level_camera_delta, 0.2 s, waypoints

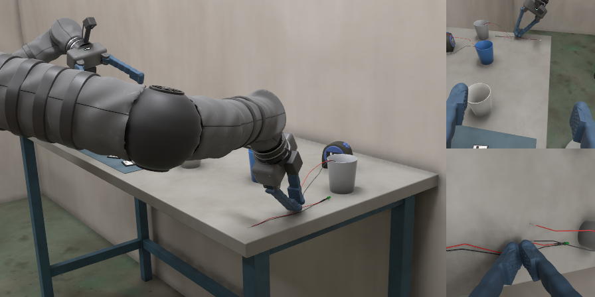R 126 423 1091, 31 82 49, 44 -58 69, 0. L -275 231 1452, 64 46 -61, -74 15 -66, 124. Camera 1296, -1 27 96, 100 4 0

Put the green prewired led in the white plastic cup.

R499508500500500500500 L500500500
